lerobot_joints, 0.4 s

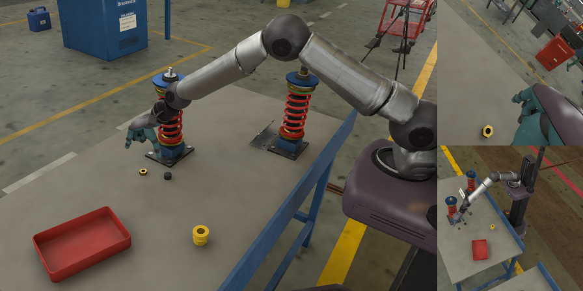R joints -17 65 -11 64 28 15 -21, 748 153 834, 0 0 -100, 98 20 0, 69, tips 16 -12 123, 15 101 125, 7 43 74, -10 40 66, -21 39 60. Torso joints 695. Base. Camera 65 869 1502, 42 -72 -55, -84 -54 7
{"j1.pos": -17.0, "j2.pos": 64.8, "j3.pos": -10.8, "j4.pos": 64.5, "j5.pos": 28.5, "j6.pos": 15.2, "j7.pos": -20.8, "grip.pos": 72, "thumb_x.pos": 15.6, "thumb_y.pos": -11.8, "thumb_z.pos": 122.9, "index_x.pos": 15.4, "index_y.pos": 101.4, "index_z.pos": 125.1, "middle_x.pos": 6.6, "middle_y.pos": 43.5, "middle_z.pos": 73.8, "ring_x.pos": -9.8, "ring_y.pos": 40.4, "ring_z.pos": 66.0, "little_x.pos": -21.4, "little_y.pos": 39.2, "little_z.pos": 59.7, "t1.pos": 694.9, "forward.pos": 0.0, "left.pos": 0.0, "turn_left.pos": 0.0}

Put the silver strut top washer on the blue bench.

{"j1.pos": -20.6, "j2.pos": 53.7, "j3.pos": -17.7, "j4.pos": 64.8, "j5.pos": 27.2, "j6.pos": 27.3, "j7.pos": -16.9, "grip.pos": 72, "thumb_x.pos": 15.6, "thumb_y.pos": -11.9, "thumb_z.pos": 122.8, "index_x.pos": 15.4, "index_y.pos": 105.7, "index_z.pos": 123.4, "middle_x.pos": 6.5, "middle_y.pos": 43.5, "middle_z.pos": 73.9, "ring_x.pos": -9.8, "ring_y.pos": 40.5, "ring_z.pos": 66.2, "little_x.pos": -21.2, "little_y.pos": 39.3, "little_z.pos": 59.7, "t1.pos": 695.5, "forward.pos": -0.1, "left.pos": 0.1, "turn_left.pos": 0.0}
